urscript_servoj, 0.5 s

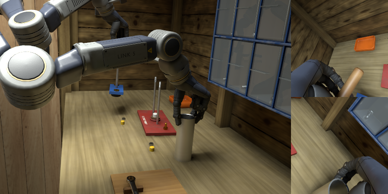R joints 25 57 -54 60 46 -62 -5, 670 -157 123, 0 -1 -100, 91 41 0, 42, tips 15 15 124, 24 73 125, 6 72 125, -10 43 56, -22 42 51. L joints -54 72 63 106 -78 -83 1, 498 235 283, 0 0 -100, -71 -71 0, 20, tips 15 -25 124, 21 -65 125, 4 -54 126, -13 -54 122, -28 -57 109. Torso joints 622. Base. Camera 429 -817 377, 17 95 -27, 99 -16 5
servoj([0.4341, 1.0013, -0.9349, 1.0409, 0.8030, -1.0846, -0.0903]) # right
rq_move(144) # right
set_thumb([0.015, 0.015, 0.124]) # right
set_index([0.024, 0.073, 0.125]) # right
set_middle([0.006, 0.072, 0.125]) # right
set_ring([-0.010, 0.043, 0.056]) # right
set_little([-0.022, 0.042, 0.051]) # right
servoj([-0.9386, 1.2481, 1.1021, 1.8473, -1.3577, -1.4449, 0.0110]) # left
rq_move(203) # left
set_thumb([0.015, -0.025, 0.124]) # left
set_index([0.021, -0.065, 0.125]) # left
set_middle([0.004, -0.054, 0.126]) # left
set_ring([-0.013, -0.054, 0.122]) # left
set_little([-0.028, -0.057, 0.109]) # left
set_torso([0.622])
set_base([0.000, 0.000, 0.0000])

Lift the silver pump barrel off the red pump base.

servoj([0.4318, 1.0036, -0.9343, 1.0402, 0.8026, -1.0858, -0.0885]) # right
rq_move(184) # right
set_thumb([0.016, 0.031, 0.122]) # right
set_index([0.024, 0.065, 0.124]) # right
set_middle([0.006, 0.065, 0.123]) # right
servoj([-0.9383, 1.2500, 1.1005, 1.8474, -1.3594, -1.4463, 0.0099]) # left
rq_move(244) # left
set_thumb([0.014, -0.038, 0.121]) # left
set_index([0.021, -0.063, 0.124]) # left
set_middle([0.005, -0.043, 0.120]) # left
set_base([0.000, 0.000, 0.0003])
